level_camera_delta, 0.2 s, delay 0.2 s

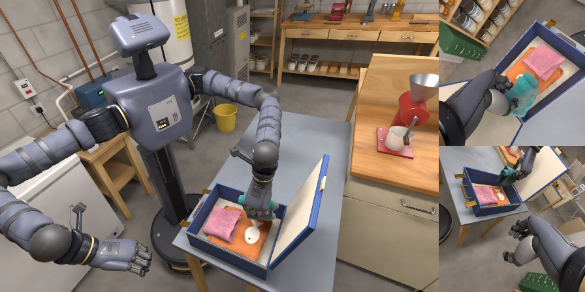R -290 622 267, 0 100 0, 98 0 20, 41, tips 15 19 124, 21 75 125, 4 75 125, -13 75 122, -27 77 109. L 79 644 464, 28 88 38, 51 -47 72, 14, tips 16 -36 123, 21 -64 124, 4 -65 125, -13 -61 122, -28 -63 109. Base. Camera 854, -6 64 77, 100 9 0

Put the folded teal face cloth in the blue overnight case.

R500500500500500500501t500500500i500500500m500500500l500500500 L500530503499504502486t500496500i500503499m500501500r500500500l500499500 B500500500
